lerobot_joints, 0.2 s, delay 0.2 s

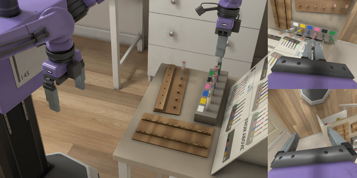R joints 135 43 77 125 94 106 -136, 333 -99 236, 0 0 -100, 0 100 0, 94. L joints 132 51 42 72 -21 -98 50, 576 386 183, 4 -20 -98, -20 96 -21, 12. Torso joints 645. Base. Camera 874 -639 856, -41 66 -63, 85 52 -1
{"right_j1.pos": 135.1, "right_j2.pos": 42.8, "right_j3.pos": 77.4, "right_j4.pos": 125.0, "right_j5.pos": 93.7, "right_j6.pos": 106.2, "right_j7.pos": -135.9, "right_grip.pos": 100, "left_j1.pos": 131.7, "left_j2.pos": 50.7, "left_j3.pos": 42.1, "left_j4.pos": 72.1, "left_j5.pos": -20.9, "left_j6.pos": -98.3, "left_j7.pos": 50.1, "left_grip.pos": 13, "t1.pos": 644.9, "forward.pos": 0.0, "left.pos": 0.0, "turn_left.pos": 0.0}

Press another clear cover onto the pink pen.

{"right_j1.pos": 135.1, "right_j2.pos": 42.8, "right_j3.pos": 77.4, "right_j4.pos": 125.1, "right_j5.pos": 93.7, "right_j6.pos": 106.2, "right_j7.pos": -135.9, "right_grip.pos": 100, "left_j1.pos": 130.1, "left_j2.pos": 51.7, "left_j3.pos": 41.3, "left_j4.pos": 73.6, "left_j5.pos": -23.2, "left_j6.pos": -94.5, "left_j7.pos": 48.3, "left_grip.pos": 0, "t1.pos": 645.0, "forward.pos": 0.0, "left.pos": -0.1, "turn_left.pos": 0.0}
